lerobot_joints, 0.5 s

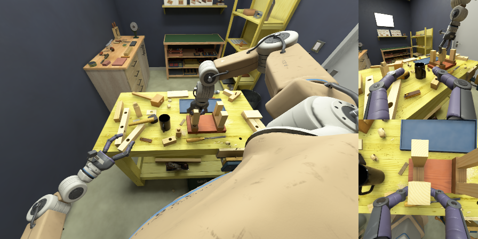R joints 103 60 -124 110 -65 -22 -94, 394 -453 1068, 27 -21 -94, -62 -79 0, 31, tips 0 -23 145, 0 25 146. L joints 28 -7 3 47 -70 -2 73, 464 -56 1100, 31 -95 0, -95 -31 0, 60, tips 0 39 146, 0 -38 147. Torso joints 707. Base. Head -40 48. Camera 76 -53 1574, 51 -43 -74, -64 -77 0
{"right_j1.pos": 102.7, "right_j2.pos": 60.2, "right_j3.pos": -123.8, "right_j4.pos": 110.2, "right_j5.pos": -64.8, "right_j6.pos": -21.9, "right_j7.pos": -94.5, "right_grip.pos": 25, "right_thumb_x.pos": 0.0, "right_thumb_y.pos": -23.0, "right_thumb_z.pos": 145.3, "right_index_x.pos": 0.0, "right_index_y.pos": 24.7, "right_index_z.pos": 146.1, "left_j1.pos": 28.2, "left_j2.pos": -6.6, "left_j3.pos": 2.7, "left_j4.pos": 46.9, "left_j5.pos": -70.1, "left_j6.pos": -1.6, "left_j7.pos": 73.4, "left_grip.pos": 48, "left_thumb_x.pos": 0.0, "left_thumb_y.pos": 38.8, "left_thumb_z.pos": 145.7, "left_index_x.pos": 0.0, "left_index_y.pos": -37.9, "left_index_z.pos": 146.5, "t1.pos": 706.6, "forward.pos": 0.0, "left.pos": 0.0, "turn_left.pos": 0.0, "pan.pos": -39.9, "tilt.pos": 47.9}

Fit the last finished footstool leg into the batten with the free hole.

{"right_j1.pos": 100.7, "right_j2.pos": 59.9, "right_j3.pos": -124.1, "right_j4.pos": 109.3, "right_j5.pos": -62.7, "right_j6.pos": -23.0, "right_j7.pos": -95.2, "right_grip.pos": 13, "right_thumb_x.pos": 0.0, "right_thumb_y.pos": 2.1, "right_thumb_z.pos": 133.4, "right_index_x.pos": 0.0, "right_index_y.pos": -13.9, "right_index_z.pos": 127.0, "left_j1.pos": 28.2, "left_j2.pos": -6.6, "left_j3.pos": 2.7, "left_j4.pos": 46.9, "left_j5.pos": -70.1, "left_j6.pos": -1.6, "left_j7.pos": 73.4, "left_grip.pos": 48, "left_thumb_x.pos": 0.0, "left_thumb_y.pos": 38.6, "left_thumb_z.pos": 145.7, "left_index_x.pos": 0.0, "left_index_y.pos": -38.2, "left_index_z.pos": 146.5, "t1.pos": 706.6, "forward.pos": 0.0, "left.pos": 0.1, "turn_left.pos": 0.0, "pan.pos": -39.9, "tilt.pos": 47.9}
